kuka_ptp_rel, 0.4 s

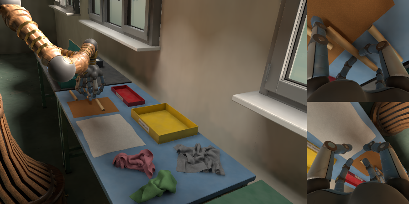R joints 71 60 -109 129 55 -95 -28, 469 -243 219, 0 0 -100, 0 100 0, 54, tips 0 -37 179, 36 0 179, 0 36 179, -36 0 179. L joints 61 43 -107 100 40 -86 46, 551 191 38, 0 1 -100, -100 4 1, 15, tips 0 17 162, 127 0 172, 0 -18 163, -123 0 174. Torso joints 546. Base. Camera 49 -1652 808, 48 78 -40, 87 -50 6

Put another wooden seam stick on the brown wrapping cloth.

R: GRIP(53.7)
L: PTP_REL {A1 -5.49, A2 -1.70, A3 3.10, A4 -1.69, A5 -0.91, A6 -1.18, A7 2.15}
L: GRIP(0.6)
